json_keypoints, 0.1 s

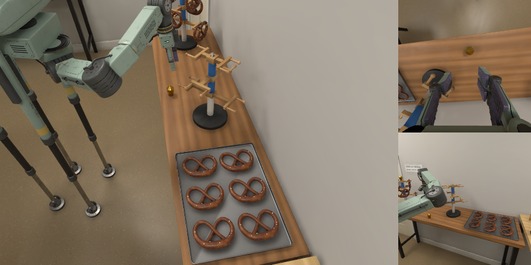R 659 121 193, 13 0 -99, -18 98 -2, 56. Base. Camera 895 -870 871, -8 66 -74, 99 12 0
{"arm": {"points": [644.0, 121.4, 312.1, 666.2, 83.9, 193.9, 652.2, 159.1, 192.2]}, "base": [0.0, 0.0, 0.000]}

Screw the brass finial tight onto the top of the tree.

{"arm": {"points": [637.4, 128.1, 256.9, 653.3, 91.9, 137.4, 633.9, 165.8, 136.8]}, "base": [0.1, -0.2, 0.000]}
